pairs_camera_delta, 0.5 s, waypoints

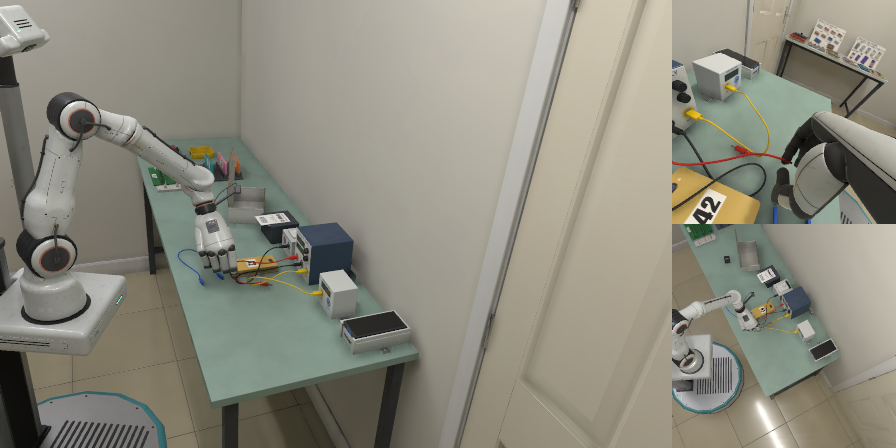R -327 142 1677, 11 81 58, 35 51 -78, 0, tips 25 52 155, 26 82 156, 9 62 105, -14 57 94, -31 56 85. Base. Camera 962, 9 -89 -44

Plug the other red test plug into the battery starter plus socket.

position x=-5 y=+2 z=+11 rotation rx=+8.7 ry=-9.9 rz=-0.6 thumb thumb_x=+0 thumb_y=+7 thumb_z=+0 index index_x=+1 index_y=-9 index_z=+0 middle middle_x=+0 middle_y=-1 middle_z=+0 ring ring_x=+0 ring_y=+0 ring_z=-1 little little_x=+1 little_y=+0 little_z=-1 | base forward=+0 left=+0 turn_left=+0.0
